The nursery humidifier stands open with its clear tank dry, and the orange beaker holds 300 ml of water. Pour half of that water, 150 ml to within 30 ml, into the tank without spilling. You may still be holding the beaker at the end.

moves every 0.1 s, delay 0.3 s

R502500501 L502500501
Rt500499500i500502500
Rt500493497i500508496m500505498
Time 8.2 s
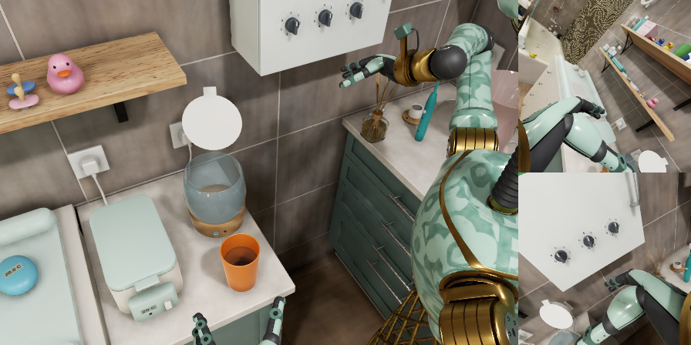C545 R549616432411545507522528594081t513490603i518589604m503590605e615606447 L499620310491503600596474510081t513510603i518411604m503411605e568647254

Rt500486493i500516491m500512493
Rt499484490i500517489m500514491
Rt500486489i500515488m500513490
Ri500510491m500511492
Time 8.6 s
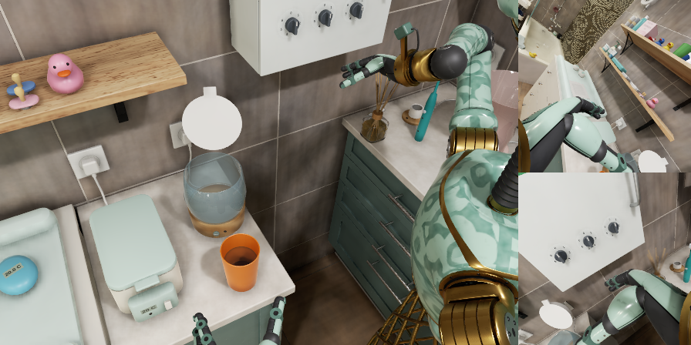C545 R549616432411545507522528594081t512488602i518590604m503591605e615606447 L499620310491503600596474510081t513510603i518411604m503411605e568647254

Rt500496495m500507494
hold
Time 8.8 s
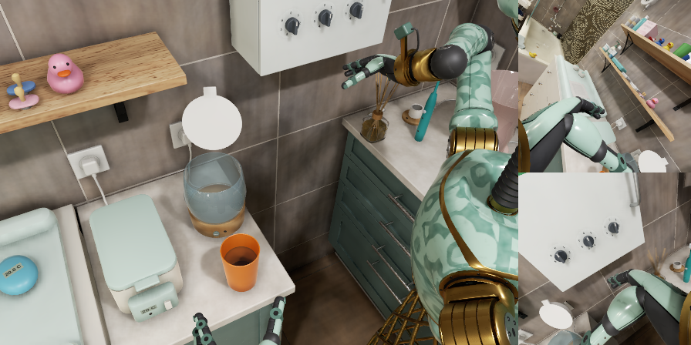C545 R549616432411545507522528594081t512480599i518598600m503597601e615606447 L499620310491503600596474510081t513510603i518411604m503411605e568647254

Rt500499499
R498502498500499499500
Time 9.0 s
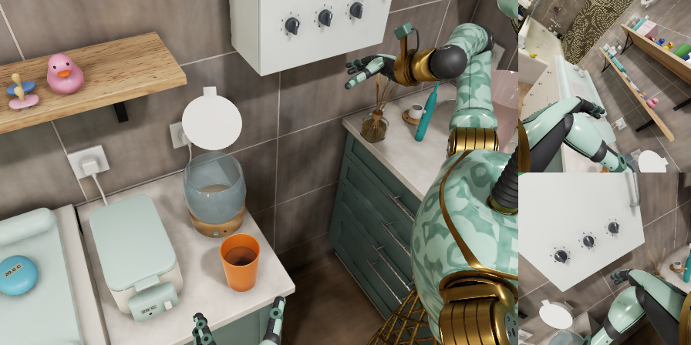C545 R549616432411545507522528594081t512470591i518608593m503607594e615606447 L499620310491503600596474510081t513510603i518411604m503411605e568647254

R492504494499498497500e488494498
R484508489499497494500e480489496
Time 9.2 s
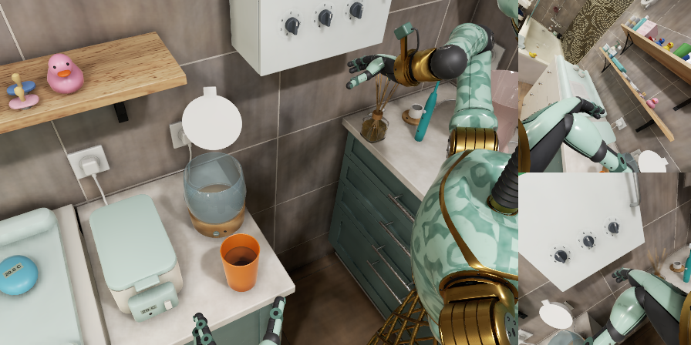C545 R549616432411545507522528594081t512469589i518610590m503610591e615606447 L499620310491503600596474510081t513510603i518411604m503411605e568647254

R476514483499495491500
R471519478499493490500
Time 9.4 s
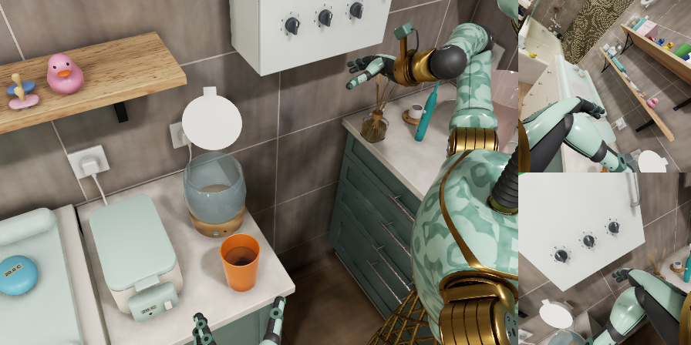C545 R548616432411545507521528594081t512469589i518610590m503611591e614605447 L499620310491503600596474510081t513510603i518411604m503411605e568647254

R469524474499492491500
R471528472500491493500
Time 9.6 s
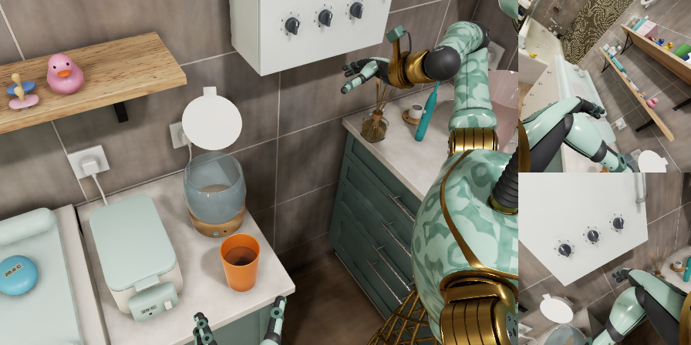C545 R546617430412548505521528594081t512469589i518610590m503611591e610603446 L499619310491503600596474510081t513510603i518411604m503411605e568647254

R474532472501491495500 L502499500
R476535473502491497500
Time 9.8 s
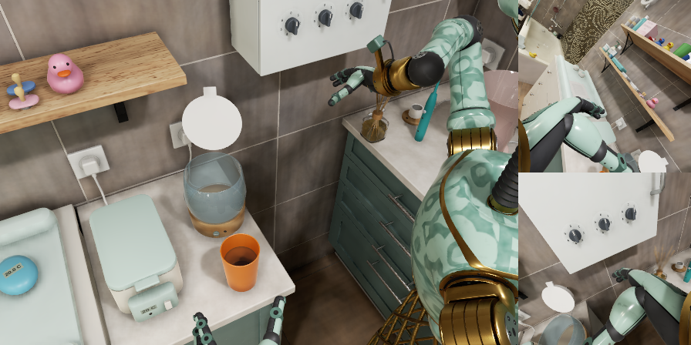C545 R538622425417556500518527595081t512469589i518610590m503611590e604599443 L499620310490503600596474510081t513510603i518411604m503411605e568647254

R479536473503490499500
R481538473503491501500
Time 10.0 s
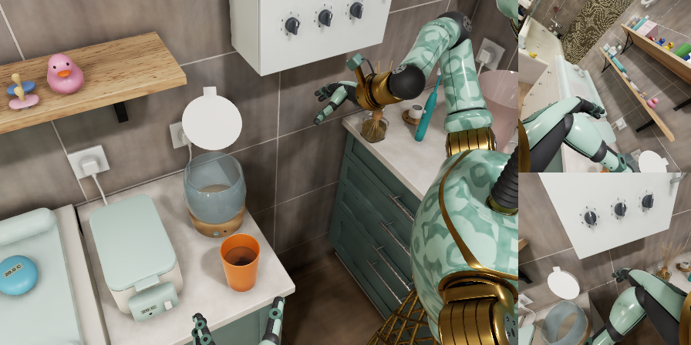C545 R532627420420560496515526595081t512469589i518610590m503611590e596596440 L499620310490503600596474510081t513510603i518411604m503411605e568647254

R482539474503491503500
R483540474504492504500
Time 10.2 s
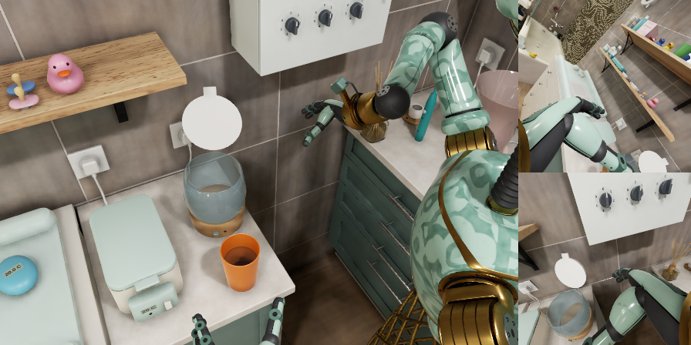C545 R525636412423563491509524597081t512469589i518610590m503611590e588595436 L499620309490503600596474510081t513510603i518411604m503411605e568647254

R484541474505492505500
R484541474506492507500
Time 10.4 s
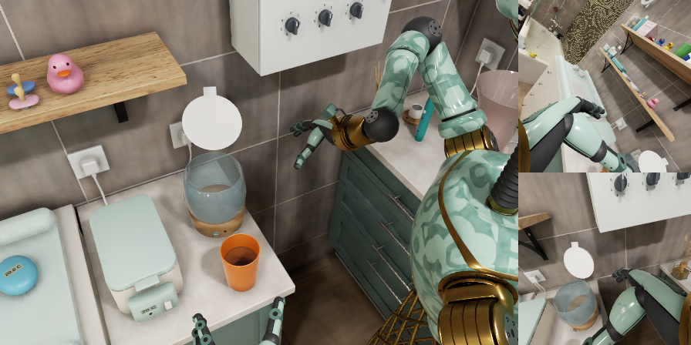C545 R520644406423563488502521598081t512469589i518610590m503611590e579595431 L499620310491503600596474510081t513510603i518411604m503411605e568647254

R484541474506493507500
R486540476506494507500
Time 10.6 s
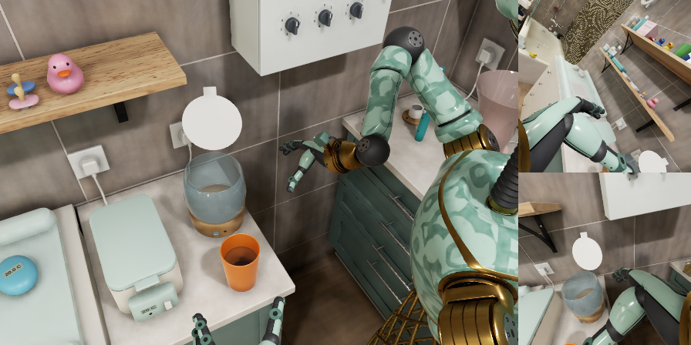C545 R517651402423562486497519598081t512469589i518610590m503611590e570598426 L499620310491503600596474510081t513510603i518411604m503411605e568647254

R488537478506494507500
R491529483505495507500
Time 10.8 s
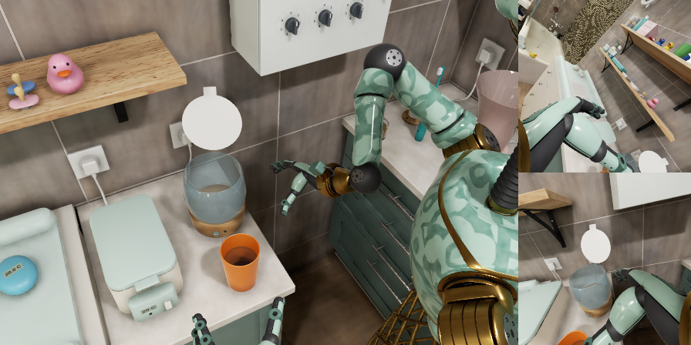C545 R512662394421558484489513599081t512469589i518610590m503611590e561603419 L499620309490503600596474510081t513510603i518411604m503411605e568647254

R494520488503497505500e490527484
R497511494502498503500e495518494
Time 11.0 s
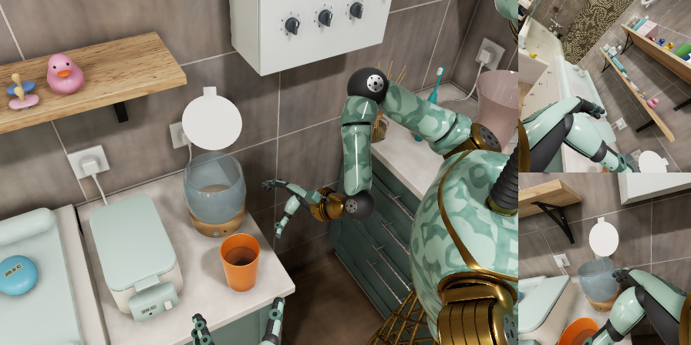C545 R509669390419556483485509599081t512469589i518610590m503611590e554611411 L499620309491503600596474510081t513510603i518411604m503411605e568647254

R500504499
R502500501500500500500
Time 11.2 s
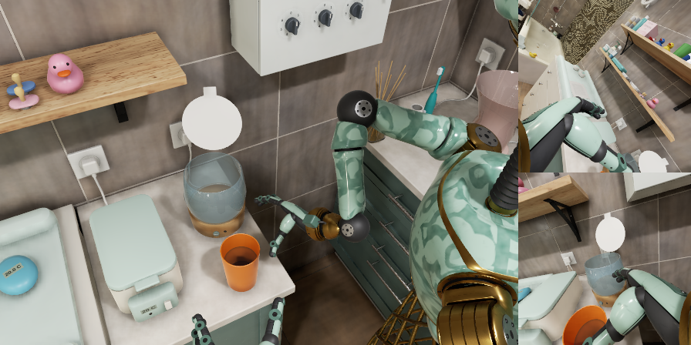C545 R505678384416552482480502598081t512469589i518610590m503611590e551618405 L499620309491503600596474510081t513510603i518411604m503411605e568647254

hold
R501500501
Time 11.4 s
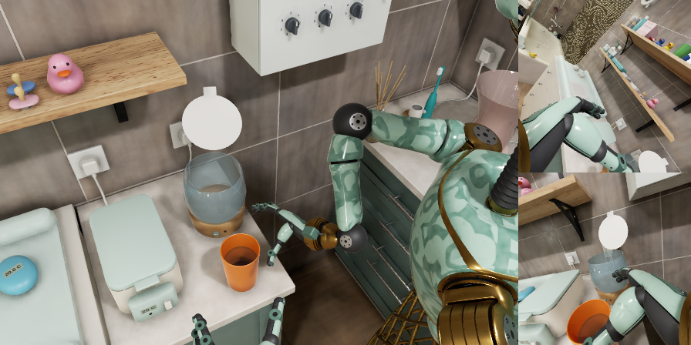C545 R504681382415550481478500598081t512469589i518610590m503611590e550622403 L499620309491503600596474510081t513510603i518411604m503411605e568647254

R501500501
hold
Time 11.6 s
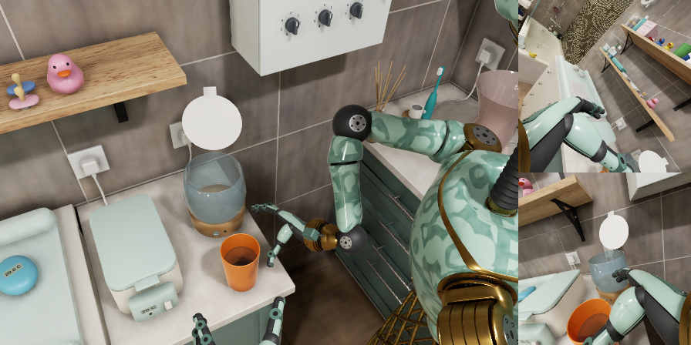C545 R504681382415550481478500598081t512469589i518610590m503611590e550622403 L499619310491503600596474510081t513510603i518411604m503411605e568647254

R502500502
hold
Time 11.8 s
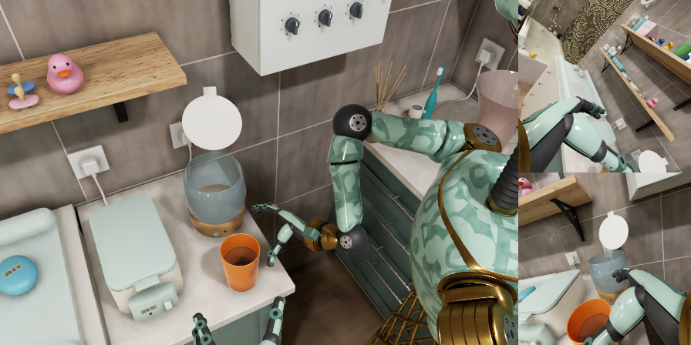C545 R504681382415550481478500598081t512469589i518610590m503611590e550622403 L499620310491503600596474510081t513510603i518411604m503411605e568647254

R502500502
hold
hold
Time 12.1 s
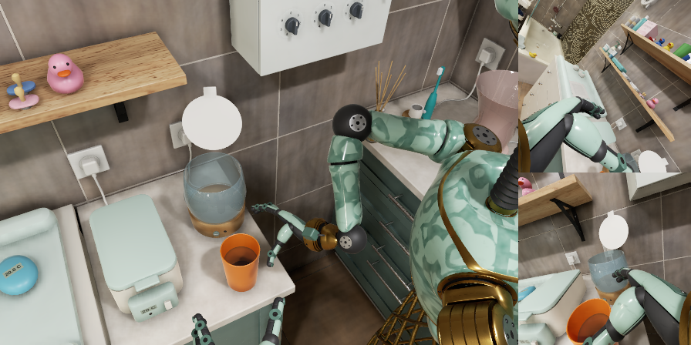C545 R504681382415550481478500598081t512469589i518610590m503611590e550622403 L499620309491503600596474510081t513510603i518411604m503411605e568647254

R501504500t500503503i500494505m500495504
R500510500t500510508i500487509m500488509
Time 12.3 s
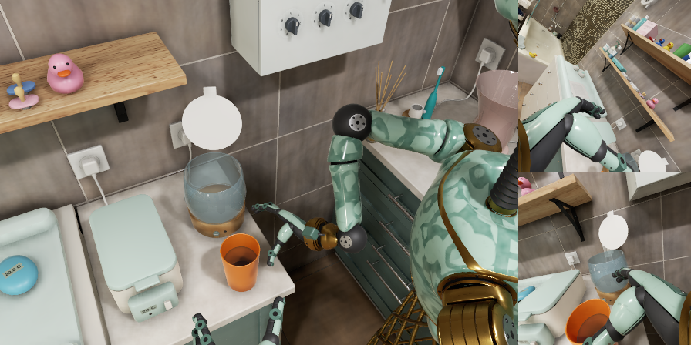C545 R504681383415550481478500598081t512469589i518610590m503611590e550622403 L499620310491503600596474510081t513510603i518411604m503411605e568647254

R497518500t500511509i500491507m500489509
R495524500i500494504m500495504
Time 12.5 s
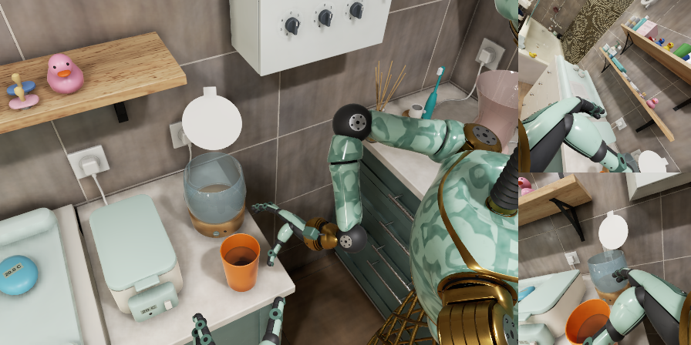C545 R504681383415550481478500598081t512469589i518610590m503611590e550622403 L499620310491503600596474510081t513510603i518411604m503411605e568647254

R493526500t501503502i500499500m500500499
R492524500t500500499i500494503m500498501
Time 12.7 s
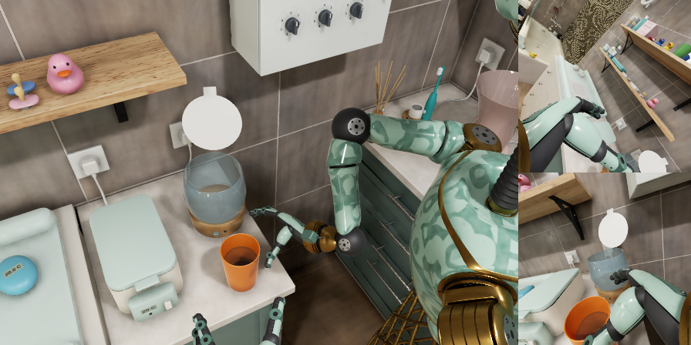C545 R504684382415550482479500598081t512474594i518602596m503603597e549624403 L499620309491503600596474510081t513510603i518411604m503411605e568647254

R493520499t500495496i500499501e500521497
R494516499t500501501e501521502
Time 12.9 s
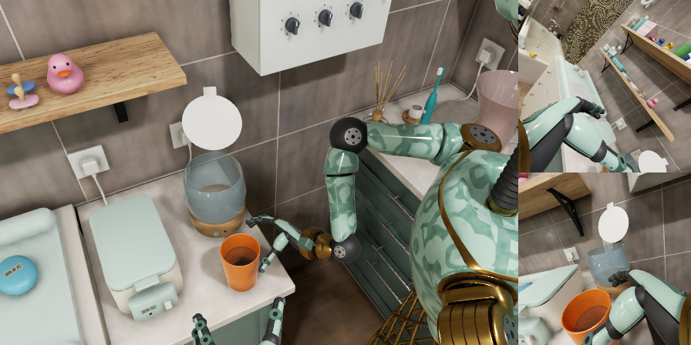C545 R502690382415550482479500598081t512480598i518599598m503600599e548628402 L499620309491503600596474510081t513510603i518411604m503411605e568647254

R495510500t500509504i500495502m500497501
R497506500t500501501i500501500m500500501
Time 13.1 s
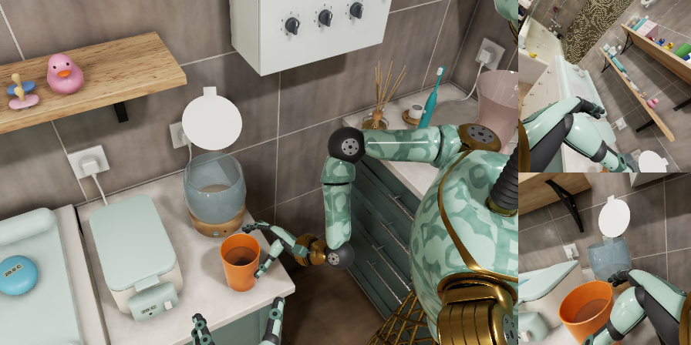C545 R500695382415550481478500598081t513480598i518597599m503600599e548633400 L499620309491503600596474510081t513510603i518411604m503411605e568647254

Rt500502500i500499500m500499500
Rt500497499i500503499m500501500
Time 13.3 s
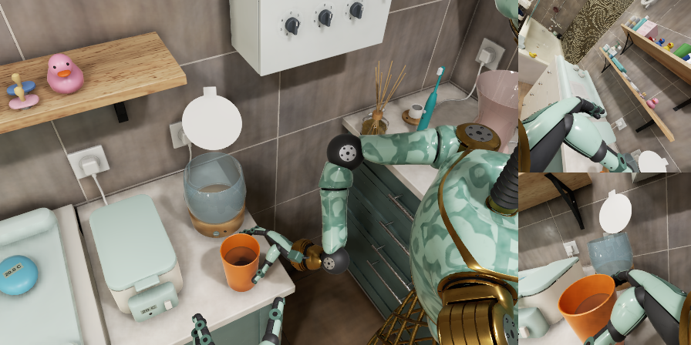C545 R498698382415550482479500598081t513479598i518597599m503598600e548637401 L499619309491503600596474510081t513510603i518411604m503411605e568646254

R501500501t500499500
hold
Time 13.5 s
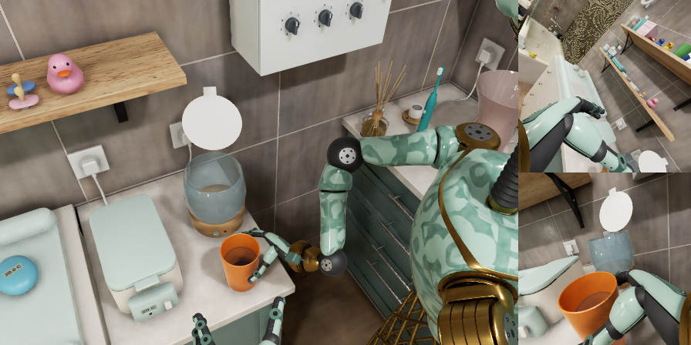C545 R497699381415550482479500598081t513482599i518596600m503598601e548639400 L499620310491503600596474510081t513510603i518411604m503411605e568646254

Rt500504502i500494503m500496502
Rt500506503i500492504m500495503
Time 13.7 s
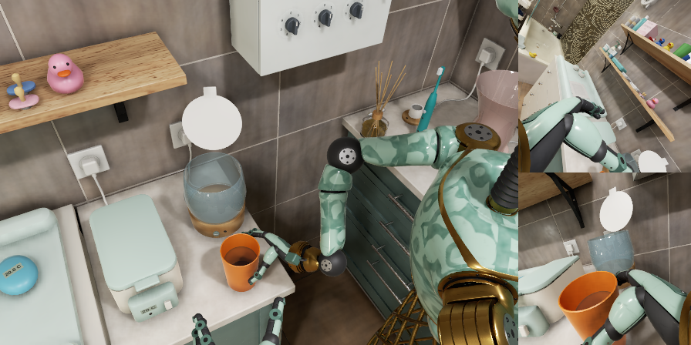C545 R497699381415550481478500598081t513482599i518596600m503597601e548639400 L499620309491503600596474510081t513510603i518411604m503411605e568646254

Ri500493504m500495503
Rt500504502i500495503m500495503
Rt500505502i500495502m500495502
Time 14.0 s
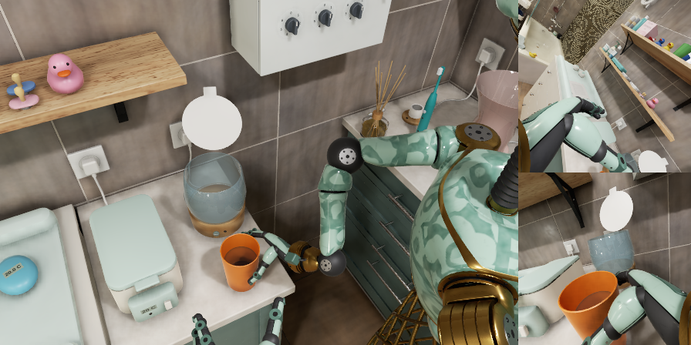C545 R497699381415550481478500598081t513481599i518598600m503598601e548639400 L499620309491503600596474510081t513510603i518411604m503411605e568646254

Rt500505502i500495501m500495501
Rt500504502i500501500m500495501
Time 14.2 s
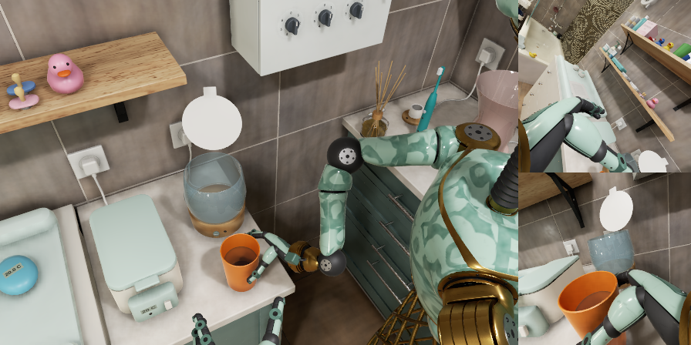C545 R497699381415550481478500598081t513485601i518592603m503594603e548639400 L499620310491503600596474510081t513510603i518411604m503411605e568646254

Rt500503501m500494500
Rt500503501m500495500
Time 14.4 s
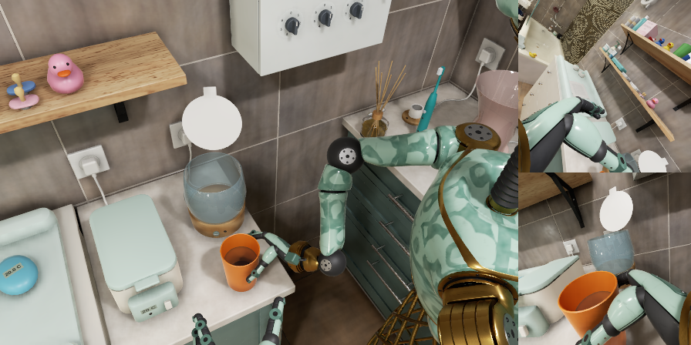C545 R497699381415550481478500598081t513488602i518589604m503591605e548639400 L499620310491503600596474510081t513510603i518411604m503411605e568646254

Rt500505501i500501500m500495500
Rm500495500
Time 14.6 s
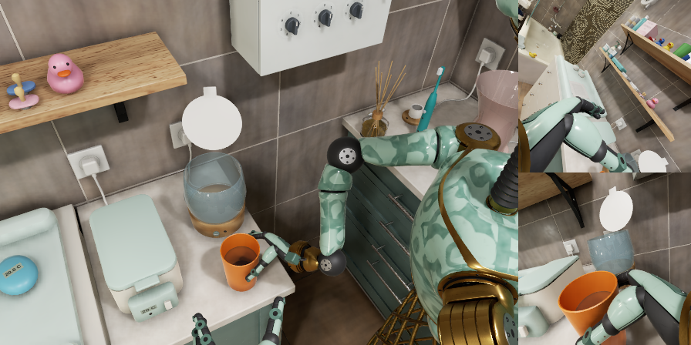C545 R497699382415550481478500598081t512490603i517587605m503588605e548639400 L499620310491503600596474510081t513510603i518411604m503411605e568646254

Rt500504500m500499500
Rt500503501i500496501m500499500
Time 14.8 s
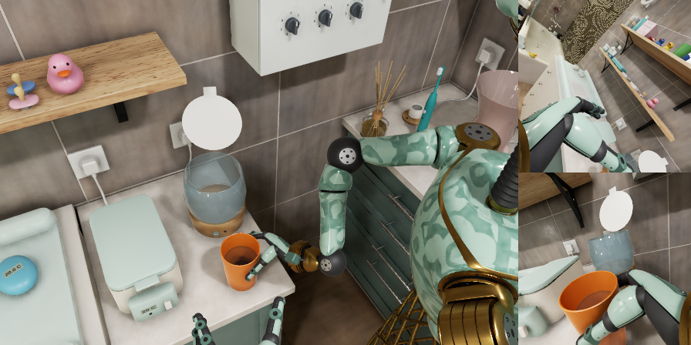C545 R497699382415550481479500598081t512491604i518590604m503585605e548639400 L499620310491503600596474510081t513510603i518411604m503411605e568646254

Rt500511502i500491503m500497500
Rt501520502i500488503m500493500
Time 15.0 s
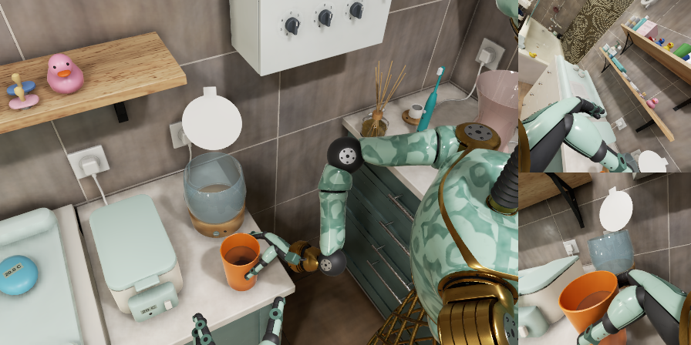C545 R497699382415550482479500598080t513495605i518591604m503583605e548639400 L499620310491503600596474510081t513510603i518411604m503411605e568646254

Rt501523502i500489503
R501499501t501523501i500489502m500492500
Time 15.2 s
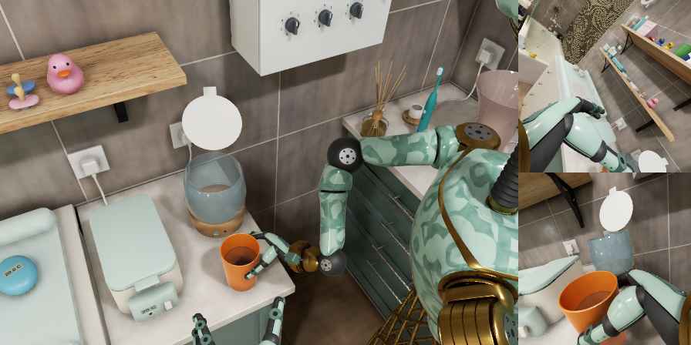C545 R497699382415550481478500598079t512495604i517590604m503582605e548639400 L499620310491503600596474510081t513510603i518411604m503411605e568646254

R500495502
R499490503m500492500
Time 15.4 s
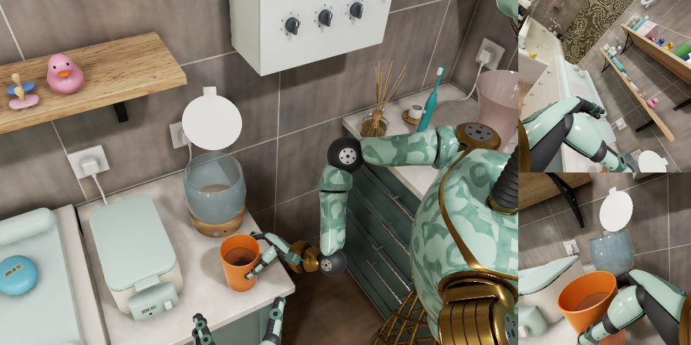C545 R497699381415550481478500598075t512496605i517586605m503581605e548639400 L499620309491503600596474510081t513510603i518411604m503411605e568646254

R498482505499501500500i500492502
R497475508
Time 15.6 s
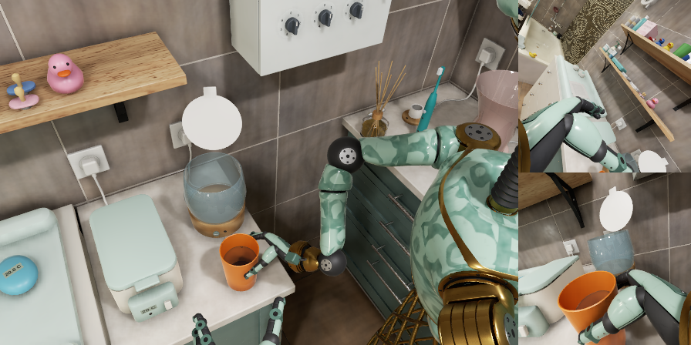C545 R497699381415550481478500598072t513498605i517584606m503580605e548639400 L499620309491503600596474510081t513510603i518411604m503411605e568646254

R495466510498500500500
R493461511496500500500
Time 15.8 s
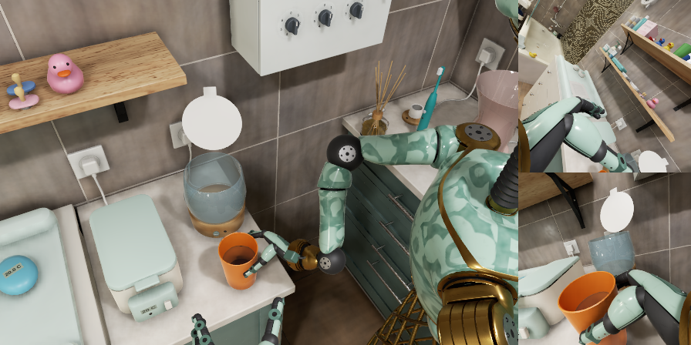C545 R497698382416550481478500598071t512499605i517583606m503580605e548637401 L499620309491503600596474510081t513510603i518411604m503411605e568646254

R492457512495501500500
R491456514494501499500
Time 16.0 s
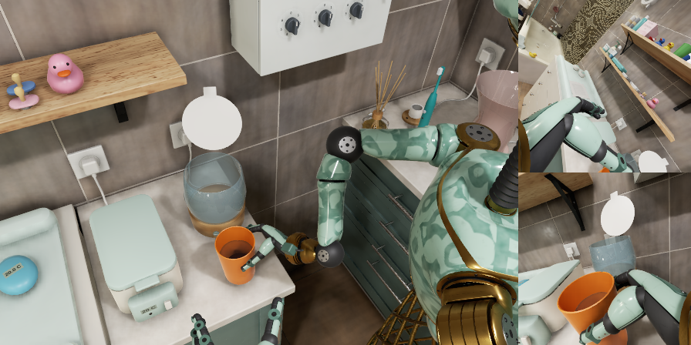C545 R495692383416550482479501598070t511500606i517584606m503580605e548633403 L499620309491503600596474510081t513510603i518411604m503411605e568646254

R491457514492501499500
R492460512490501499500t504519500m501491500
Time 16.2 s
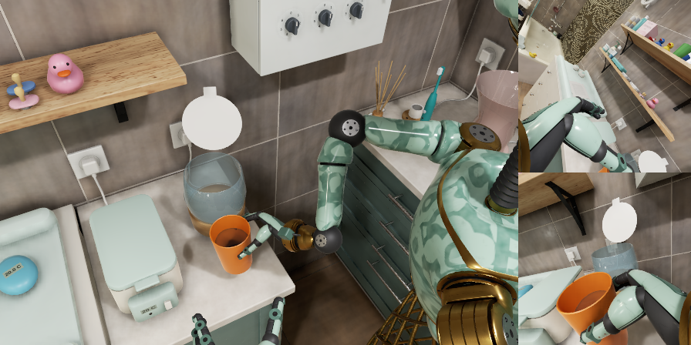C545 R494684386416550480479504598070t511500606i517584606m503580605e549626407 L499620310491503600596474510081t513510603i518411604m503411605e569646254

R494466510491500499500
R496472509492500499500
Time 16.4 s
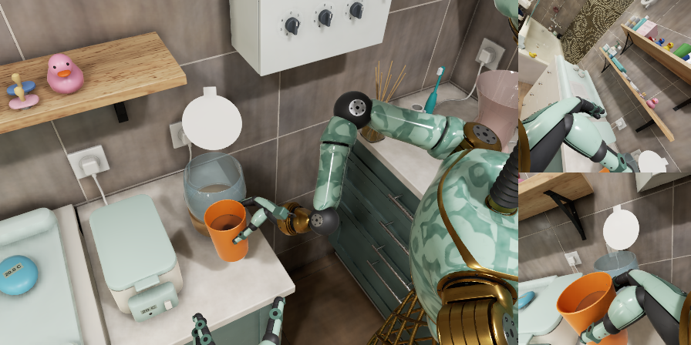C545 R491674388416550479480508598070t511500606i517584606m503580605e552618412 L499620310491503600596474510081t513510603i518411604m503411605e569647254

R498480506494500499500
R499487504496500500500
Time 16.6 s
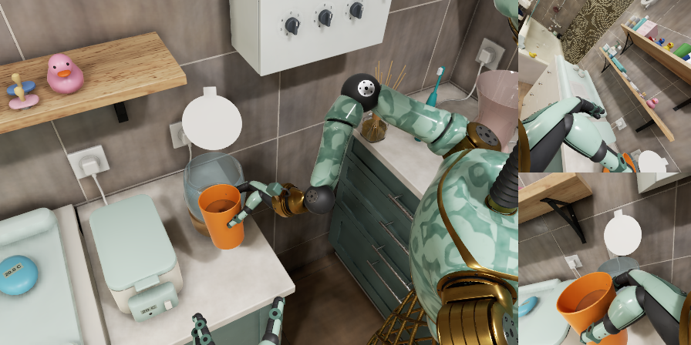C545 R489666391417550476481516597070t511500605i517584606m503580605e555612416 L499620310491503600596474510081t513510603i518411604m503411605e569647254

hold
R502498501499500500500
